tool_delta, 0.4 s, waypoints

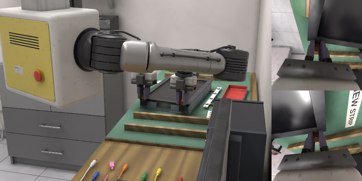R 177 511 1416, -5 99 -9, 91 0 -42, 16. L 24 510 1489, -4 99 -9, 91 0 -42, 16. Base. Camera 586, -1 31 95, 100 2 0

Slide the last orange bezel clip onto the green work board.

R500501493500505500492 L499500497500503500484 B500500500
